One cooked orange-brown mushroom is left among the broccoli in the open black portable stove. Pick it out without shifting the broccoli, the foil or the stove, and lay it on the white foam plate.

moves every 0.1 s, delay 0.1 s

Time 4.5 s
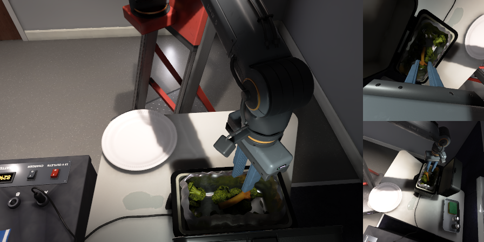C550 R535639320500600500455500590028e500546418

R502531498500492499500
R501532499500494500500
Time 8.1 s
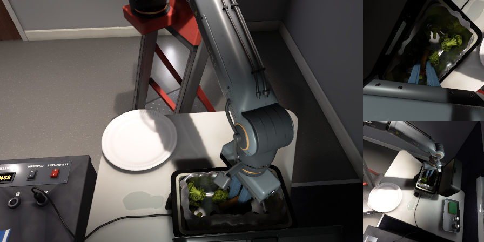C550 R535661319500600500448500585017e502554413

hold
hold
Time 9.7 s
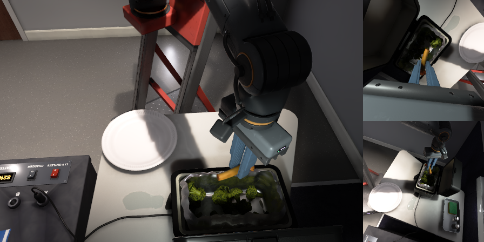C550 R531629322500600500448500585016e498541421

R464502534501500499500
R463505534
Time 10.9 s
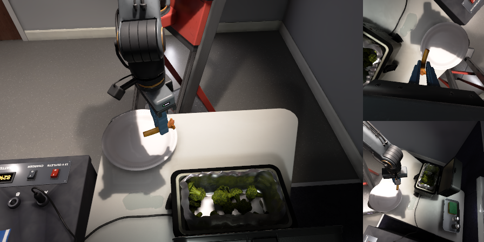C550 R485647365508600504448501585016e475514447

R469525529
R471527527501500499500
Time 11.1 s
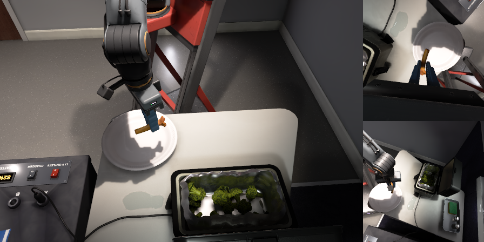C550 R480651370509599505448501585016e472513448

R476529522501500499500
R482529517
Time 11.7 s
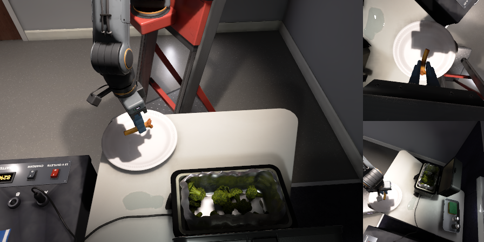C550 R468667382511599506448501585016e466515445

hold
hold
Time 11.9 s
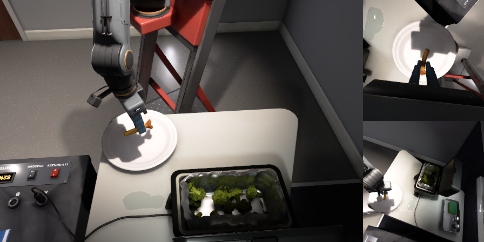C550 R468668381510599506448500585016e466515444

R500507500
R500515500
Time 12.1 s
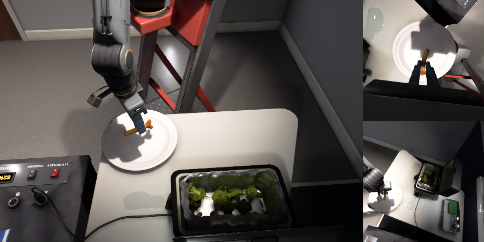C550 R468668381510599506448500585016e466515444

R500518500
R500517500
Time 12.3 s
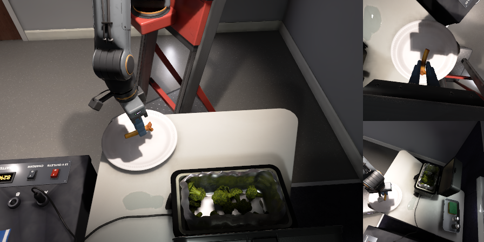C550 R468672381510599506448500585016e466517442

R500514500
R500510500
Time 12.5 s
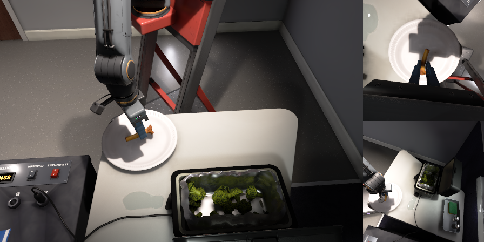C550 R468675381510599506448500585016e466519439

R500505500
hold
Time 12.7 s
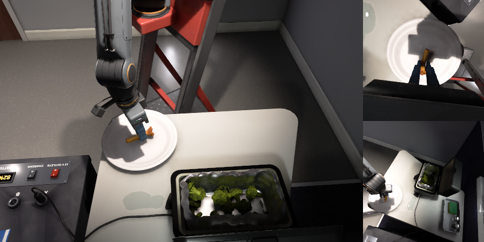C550 R468678381510599506448500585016e466520438

hold
hold
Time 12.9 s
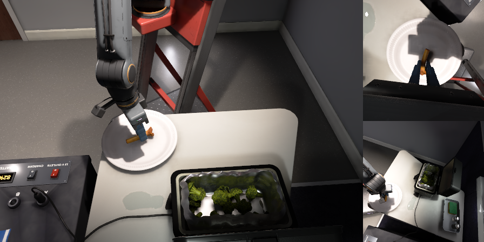C550 R468678381510599506448500585016e466520437

R500500500500500500523
hold
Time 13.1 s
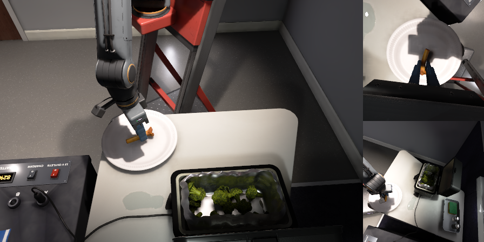C550 R468678381510599506448500585016e466520437

hold
hold
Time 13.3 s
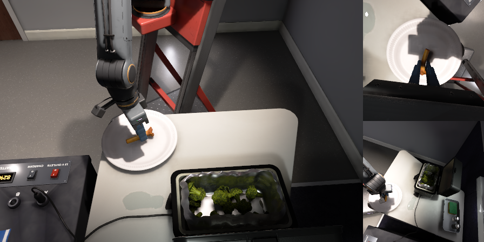C550 R468678381510599506448500585017e466520437

hold
hold
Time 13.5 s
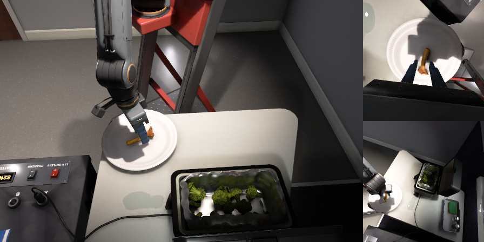C550 R468678381510599506448500585039e466520437

R499496501
R499488501
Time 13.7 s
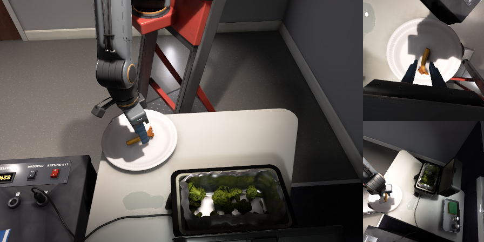C550 R468678381510599506448500585039e466520437

R500477500500500500531
R500467500
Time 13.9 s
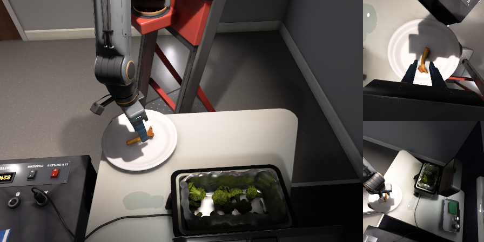C550 R468674382510599506448500585039e466519439

R500462500500500500540
R500461500500500499540
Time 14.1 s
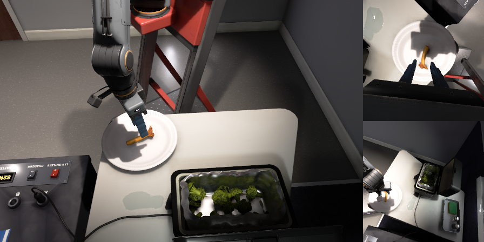C550 R468667382510599506448501585057e466516444

R500466500501500499540
R500475501501500500540
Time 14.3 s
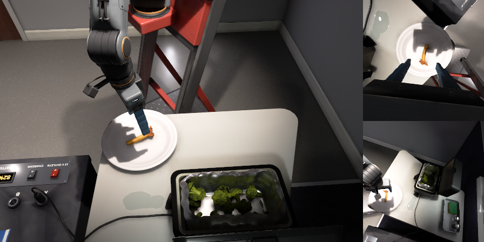C550 R468660381511599505448501585086e466512450

R500486501501500500521
R500494500500500500500
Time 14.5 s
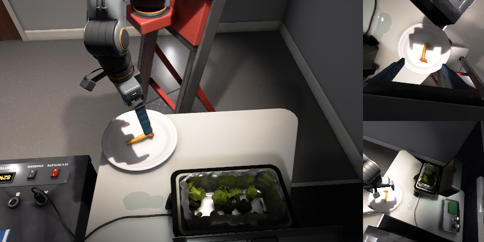C550 R468653382511599506448501585128e467510453

hold
hold
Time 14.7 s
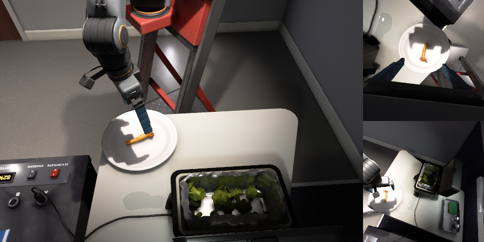C550 R468653382511599506448501585128e467510454

hold
hold
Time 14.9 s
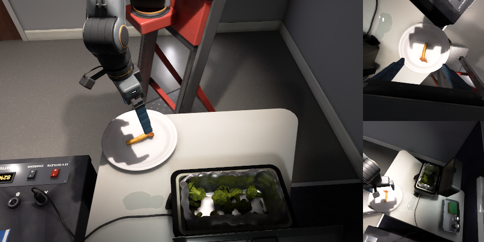C550 R468653382511599506448501585128e467510454

hold
hold
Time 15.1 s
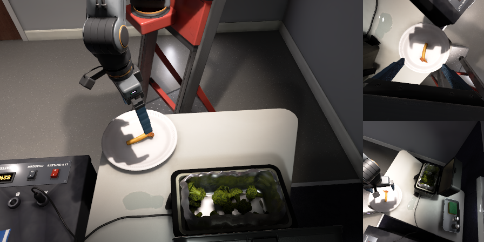C550 R468653382511599506448501585128e467510454

hold
hold
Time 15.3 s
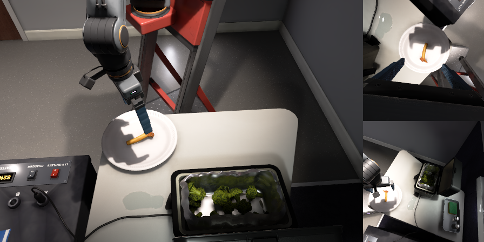C550 R468653381511599506448501585128e467510454

hold
hold
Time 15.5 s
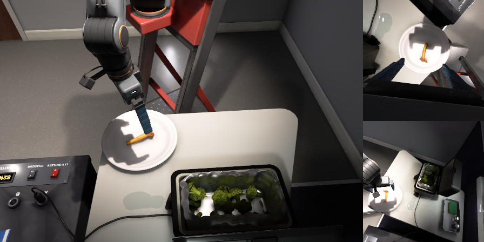C550 R468653381511599506448501585128e467510454

hold
hold
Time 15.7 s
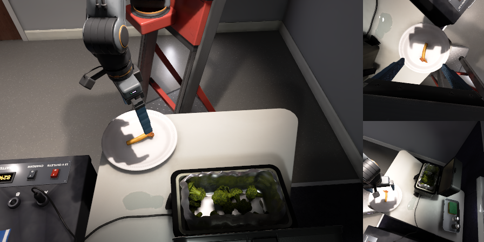C550 R468653381511599506448501585128e467510454

hold
hold
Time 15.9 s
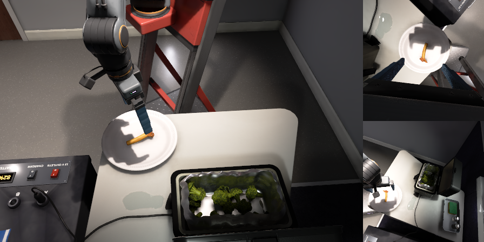C550 R468653381511599506448501585128e467510454

hold
hold
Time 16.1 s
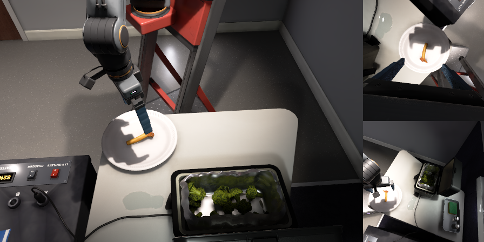C550 R468653381511599506448501585128e467510454

done
